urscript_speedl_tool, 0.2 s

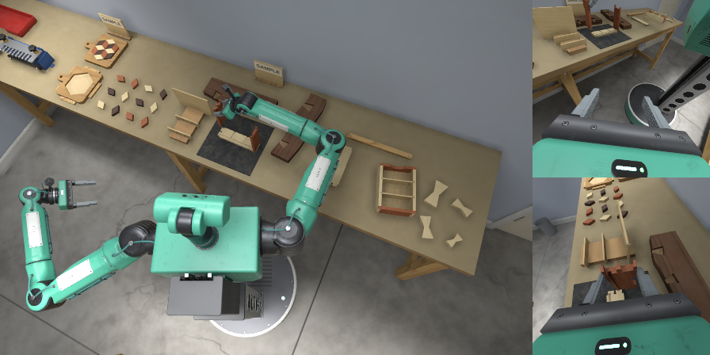R -296 1224 848, -69 63 35, 45 0 89, 55. L -800 1209 451, 83 50 24, 28 1 -96, 80. Base. Camera 2204, -7 92 38, 100 7 0

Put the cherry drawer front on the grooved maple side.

speedl(in_tool([-0.016, -0.048, 0.005, 0.00, 0.00, 0.00]), a=5) # right
rq_move(150) # right
speedl(in_tool([0.000, 0.000, 0.000, 0.00, 0.00, 0.00]), a=5) # left
rq_move(69) # left
set_base([0.000, 0.000, 0.00])
